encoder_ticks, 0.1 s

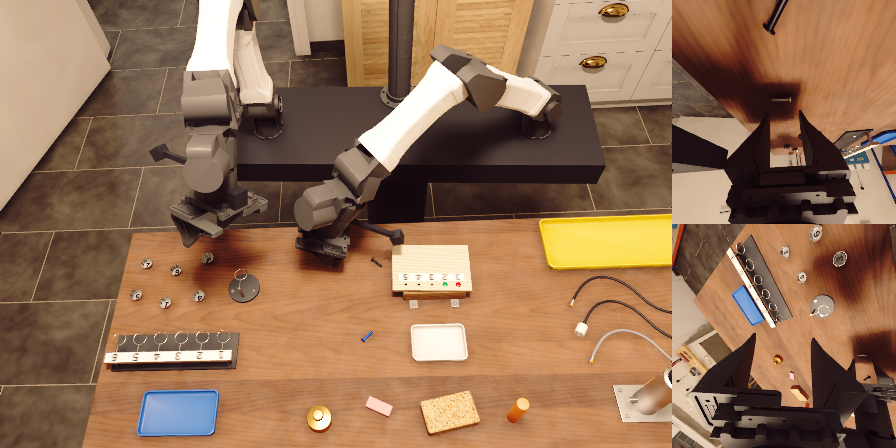R joints 3 5 96 53 98 -57, 440 -339 211, 44 -11 -89, -75 51 -43, 75. L joints 52 51 65 39 74 -32, 376 -140 35, 4 -49 -87, 100 5 2, 40. Camera 937 -18 1008, -54 -10 -83, -6 100 -7
2082,2104,3141,2650,3157,1403,75,2638,2628,2791,2488,2896,1681,40

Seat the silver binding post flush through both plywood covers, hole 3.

2082,2104,3141,2650,3157,1403,75,2641,2639,2781,2488,2898,1668,40
